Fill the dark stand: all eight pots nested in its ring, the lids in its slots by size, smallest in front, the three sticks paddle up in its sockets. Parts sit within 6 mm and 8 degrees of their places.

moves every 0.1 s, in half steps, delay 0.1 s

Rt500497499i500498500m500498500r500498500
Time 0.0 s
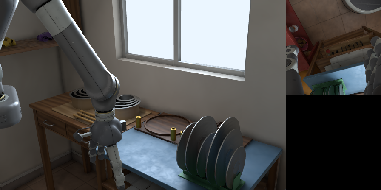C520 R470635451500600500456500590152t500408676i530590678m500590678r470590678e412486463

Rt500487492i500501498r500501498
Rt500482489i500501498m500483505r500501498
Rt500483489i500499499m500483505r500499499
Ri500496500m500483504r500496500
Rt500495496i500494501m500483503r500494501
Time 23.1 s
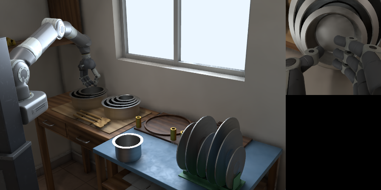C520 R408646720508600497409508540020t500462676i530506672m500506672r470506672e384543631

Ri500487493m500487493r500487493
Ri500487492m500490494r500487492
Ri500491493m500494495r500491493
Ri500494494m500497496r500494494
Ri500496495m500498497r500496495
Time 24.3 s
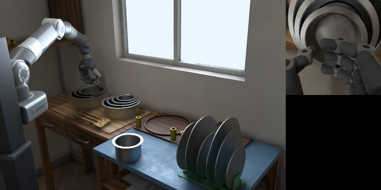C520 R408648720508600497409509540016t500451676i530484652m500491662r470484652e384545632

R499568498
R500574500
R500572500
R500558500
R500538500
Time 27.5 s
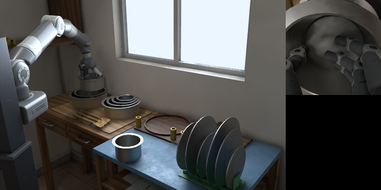C520 R411643715508600496409509541035t500433677i530512676m500491662r470509675e386535627

R548492413500520500500
R551496404500520500500
R550496402498520501500
R550498402498520501500
R553498403498520501500
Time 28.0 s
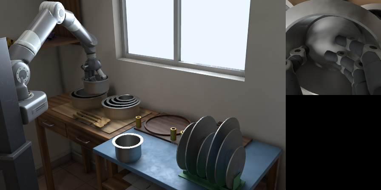C520 R424642690507600495419509558035t500433677i530512676m500491662r470509675e392518614

R552498401498520501500
R553496403498520501500
R551496404497520499500
R551498404497520499500
R550498402498520501500
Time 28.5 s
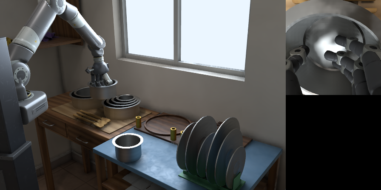C520 R438642663506600493431509572035t500433677i530512676m500491662r470509675e396509601

R552498401500520500500
R553498403500520500500
R551498404498520501500
R551496404498520501500
R553496403497520499500e512488468
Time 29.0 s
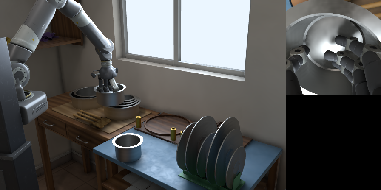C520 R452642637504600492446509584035t500433677i530512676m500491662r470509675e401503589

R552498401497520499500e513490470
R551498404498520501500e518492468
R553498403500520500500
R550498402499520498500
R549500404497520499500
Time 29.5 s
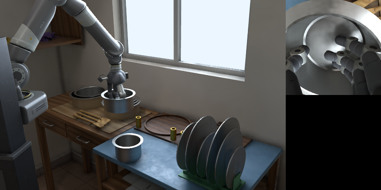C520 R467642609503600491463510593035t500432677i530512676m500491662r470509675e407501580

R547502411497520499500
R540514427498518501500
R529530445500512500500
R520554465
R510574480
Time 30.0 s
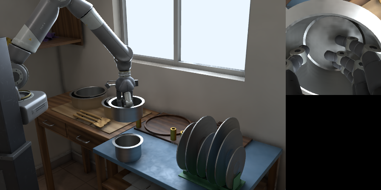C520 R477647589501599490478510597035t500432677i530512676m500491662r470508675e416505576

R503582490
R499580498
R498562501
R498538501
R500516500
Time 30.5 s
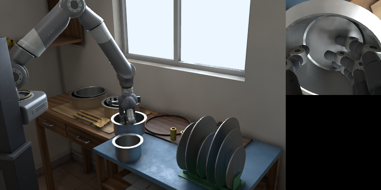C520 R478667587501599489478511597035t500432677i530512676m500491662r470509675e425516580

hold
hold
hold
hold
hold
R497510503
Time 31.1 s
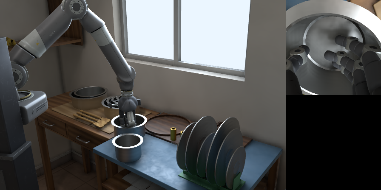C520 R478668587502599490478511597035t500432677i530512676m500491662r470509675e426516580

R497522503
R496524501
R500518500502502499500
R499508498
R500500500500500500500
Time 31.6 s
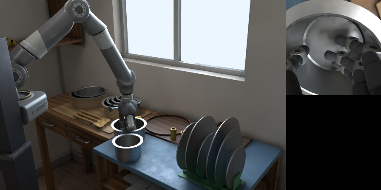C520 R478674588502600490479510597035t500432677i530512676m500491662r470509675e428519581

hold
hold
Rt500507499i500487493r500490494
Rt500519500i500486493r500486493
hold
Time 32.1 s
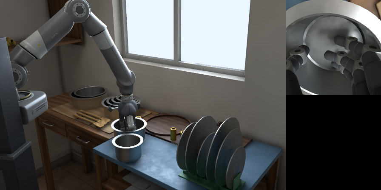C520 R478674588502599490478510597030t500437677i530503671m500491662r470501671e428519581

R499502498r500493497
hold
hold
hold
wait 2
R500486500
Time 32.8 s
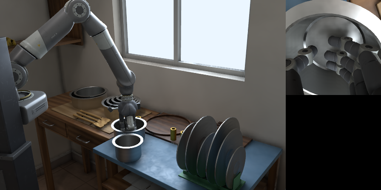C520 R478674588502599490478510597016t500451677i530498669m500491662r470495668e428520581

R500470500
R500442500
R498420501
R498406505
R493406511
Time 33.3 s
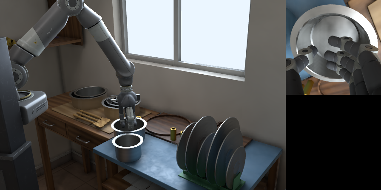C520 R477657588502599490478510597016t500451677i530498669m500491662r470495668e420509577

R486426526501496502500
R477452542501492502500
R465478563501486502500
R458494579501482502500
R452500587501480502500
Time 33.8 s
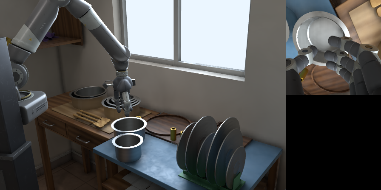C520 R470645602502600491469509595016t500451677i530498669m500491662r470495668e410502578

R450500592501480502500
R448502593503480501500
R449502595503480501500
R450502592503480501500e478510540
R450502592503480501500
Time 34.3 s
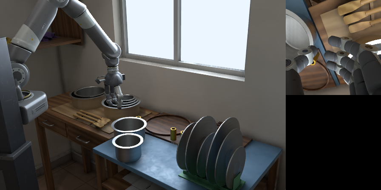C520 R456645627502600493451507587016t500451677i530498669m500491662r470495668e404504588

R450500592503482501500
R450500592503482503500
R450502592503480503500
R450502592503480501500
R450502592503480501500
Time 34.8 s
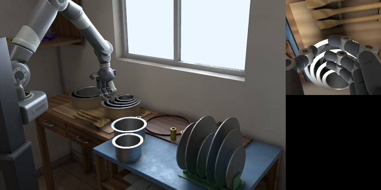C520 R441646655502600495434505575016t500451677i530498669m500491662r470495668e400508598

R450502592503480501500
R450500592503480501500
R450500592503480501500
R449502590503482501500
R450502592503482501500
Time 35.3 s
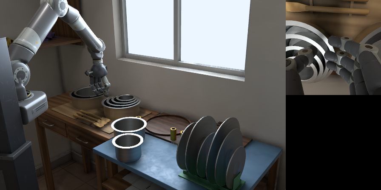C520 R428646678501600497423503563016t500451677i530498669m500491662r470495668e396516609

R450500592503480501500
R450500592503480501500
R452502591503480501500
R450502592503480501500
R452502587504482501500
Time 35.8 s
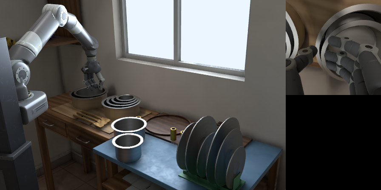C520 R414646703500600498412501548016t500451677i530498669m500491662r470495668e391529622

R457502577504484501500
R471500555503488501500
R482500534503494501500
R493500515
hold
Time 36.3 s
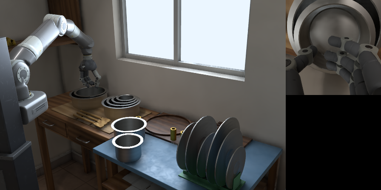C520 R407647717500600500408500539016t500451677i530498669m500491662r470495668e388539628

hold
hold
R503514497500498500500t500508498i500540509m500543515r500539509
R503530497t500499498i500548509m500551515r500547510
R501552497t500489498i500542507m500555511r500552507
R502564499t500481500i500533502m500534505r500533503
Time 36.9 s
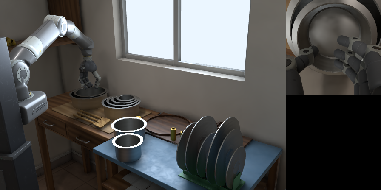C520 R407651716500600500408500539053t500453676i530534678m500530676r470530678e389542629

R501572497i500522500m500525501r500525500
R502570499t500491500
R500556500m500507499
R500536500
R500516500
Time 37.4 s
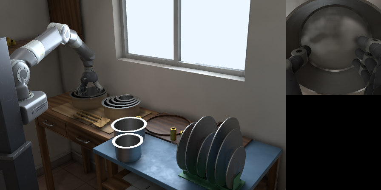C520 R408669716500600500408500539102t500437676i530561678m500561678r470562679e390551632

Ri500501500
hold
hold
R500500500t500491500i500510499m500510499r500510499
Rt500504503i500507500m500507500r500507500
Rt500497501i500515497m500515497r500516497
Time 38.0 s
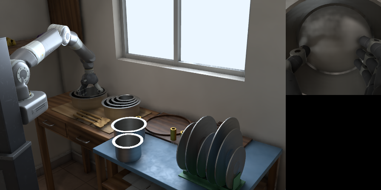C520 R408670716500600500408500539112t500433677i530568678m500568678r470568678e390552632

Rt500488499i500516497m500516497r500516497
Rt500484497i500516496m500516496r500516496
Rt500486497i500516495m500516495r500516495
Rt500489498i500516494m500515494r500516494
Rt500490498i500516494m500512496r500516494
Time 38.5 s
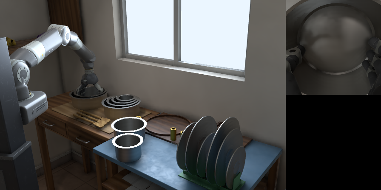C520 R408670716500600500408500539142t500425676i530584675m500591672r470586675e390552632

Rt500485496m500508498
Rt500477491i500516493m500510496r500516493
Rm500513494
Rt500476491m500515492r500516493
R498498501
R498486501
R500468500
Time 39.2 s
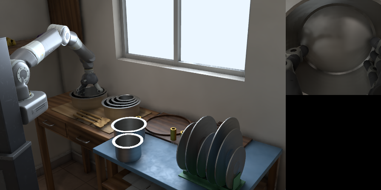C520 R407670716501600500408501539140t500431677i530586674m500595672r470588675e389551632

R502436499
R501410497
R504394494
R510398486
R520424474500504500500
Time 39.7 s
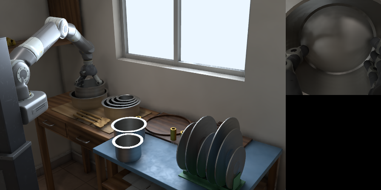C520 R408650715500600500408500538140t500431677i530587674m500595672r470589675e389537627

R530456458498510501500
R540480439498514501500
R549490423501518502500
R558494412500520500500
R559496409498520501500
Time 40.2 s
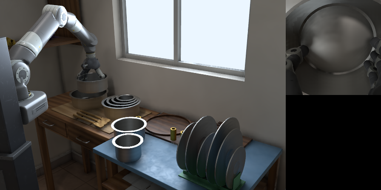C520 R418641700500600501413499549140t500431677i530587674m500595672r470589675e394522616

R560498411498520501500
R559498409498520501500
R561496408500518500500
R559496409500518500500
R559496409498520501500
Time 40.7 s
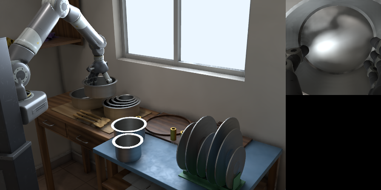C520 R435641675500600501424500564140t500431677i530587674m500595672r470589675e400512602

R559496409498520501500
R559498409498520501500
R559496409500520500500
R559496409498518501500
R559496409497518499500
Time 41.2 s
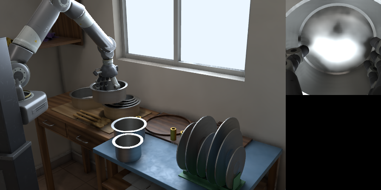C520 R451641650500600500437499578140t500431677i530587674m500595672r470589675e406506591

R559498409497520499500
R559498409500520500500
R558498407500520500500
R561496408500520500500
R560496411500518500500
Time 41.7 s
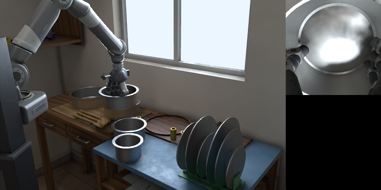C520 R469641622500600500455500589140t500431677i530587674m500595672r470589675e411504580

R559498409498518501500e518500474
R558498407497520499500
R558496412499520498500
R559496409500520500500
R560498407500520500500
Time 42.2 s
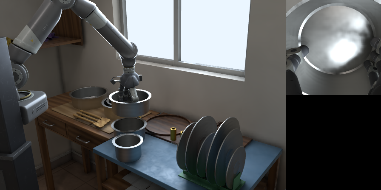C520 R484641600500600499470501595140t500431677i530587674m500595672r470589675e418505572

R559498409499520498500
R558496412499520498500
R557496410500518500500
R559498409500518500500
R561498408499520498500
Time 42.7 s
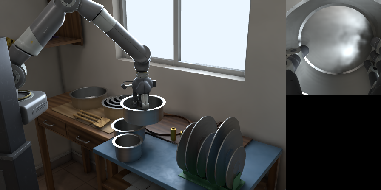C520 R500641575499600499488501599140t500431677i530587674m500595672r470589675e426509563

R559496409499520498500
R557496410500520500500
R557498410500520500500
R555500415499520498500
R551500423499518498500
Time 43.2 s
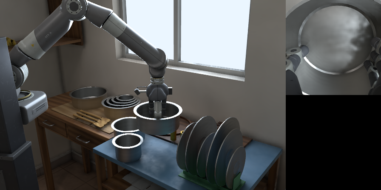C520 R517642550499600499507501600140t500431677i530587674m500595672r470589675e436518553

R540512439499514498500
R530528453499510498500
R519552470
R512572481
R506582492
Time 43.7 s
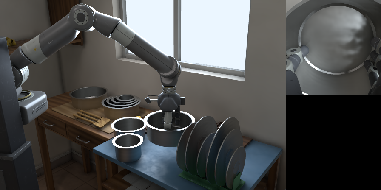C520 R526651536499600499517501599140t500431677i530587674m500595672r470589675e444529548

R500578500
R497558503
R499536503
R500514500
R498502501
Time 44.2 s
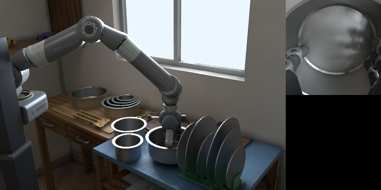C520 R526667536500600499517501599140t500431677i530587674m500595672r470589675e449538547

R498496501
hold
R500498500
R498508501
R494518502
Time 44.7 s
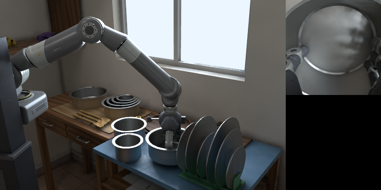C520 R526668536500600499517501599140t500431677i530587674m500595672r470589675e449538547

R496520501
R498518501
R500510500
hold
hold
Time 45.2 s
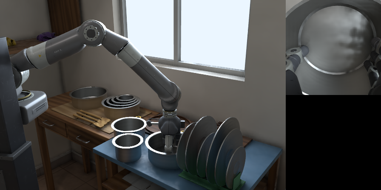C520 R526673536500600499517501599140t500431677i530587674m500595672r470589675e450541547

hold
Rt500496499i500482504m500477507r500483504
Rt500499499i500478504m500473507r500479504
Ri500479503
R497502499i500492501m500483502r500486501
Rt500501500i500495500m500494500r500495500
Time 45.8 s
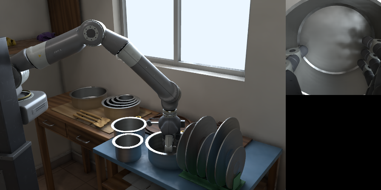C520 R526673536500600499517501599116t500430676i530566678m500570678r470569678e450540547

Rt500502500m500496500r500496500
Rt500505500i500497500m500497500r500497500
Rt500502500i500495500m500495500r500496500
Rt500514501i500490501m500489500r500489500
R500498500t500501500i500499500m500499500r500499500
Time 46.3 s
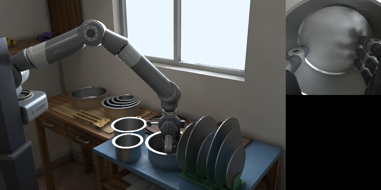C520 R525673536500600499517501599105t500433676i530561678m500562678r470562678e450540547

R500486500t500511500i500497500m500496500r500496500
R500468500t500497499i500505500m500505500r500504500
R500438500t500498499
R499414503m500504500
R494402508
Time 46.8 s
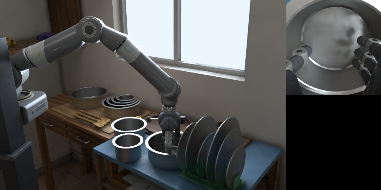C520 R526663536500600499517501599101t500437676i530561678m500561678r470561678e446532547

R487406517t500499500
R479432531501496502500
R471462544501490502500
R459488563499484503500
R447498578499480503500
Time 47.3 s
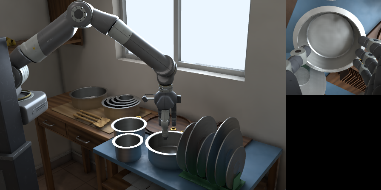C520 R520645544500600499512501599102t500436676i530562678m500562678r470561678e437519552

R440500589500480500500
R438500590500480500500e464468542
R438502590501480502500e467474544
R439502592501480502500
R439500592501482502500
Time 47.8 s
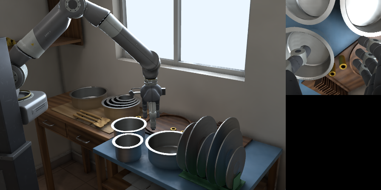C520 R502645571500600499491501600103t500436676i530562678m500562678r470561678e428511563

R437500592500482500500
R439502592500480500500
R439502592501480502500
R438500590501480502500
R437500590501480502500
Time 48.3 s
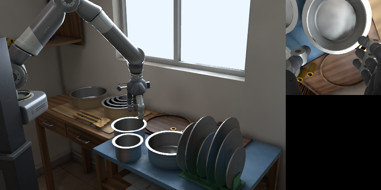C520 R487646593500600499474501597103t500436676i530562678m500562678r470561678e419506572

R437502592500480500500
R439502592500480500500
R439500592500480500500
R438500590501480502500
R438502590503480501500
